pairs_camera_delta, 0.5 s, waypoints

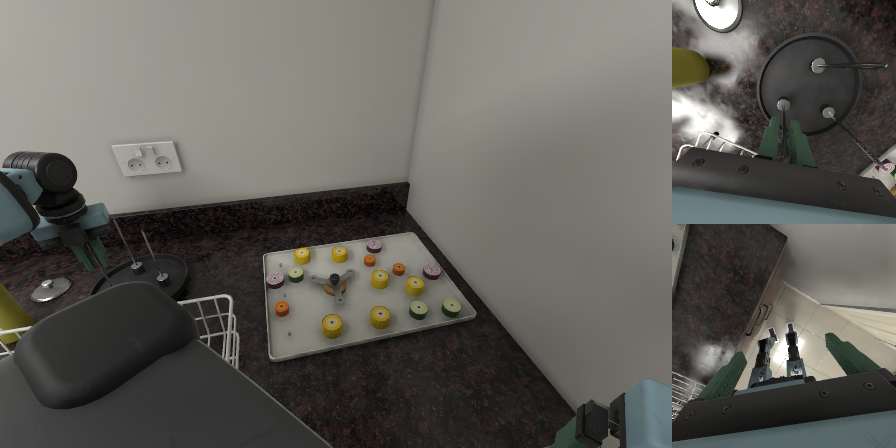R 244 224 232, 5 78 62, 82 32 -48, 110. L -506 82 635, 1 82 57, 85 -30 42, 15. Base. Head 35 34. Camera 554, 0 -83 -56

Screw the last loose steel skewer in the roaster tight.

R: position x=+0 y=+0 z=+0 | L: position x=+0 y=+0 z=+0 rotation rx=-0.7 ry=-53.5 rz=-37.5 | base forward=+0 left=+0 turn_left=+0.0 | head pan=-0.1 tilt=+0.0
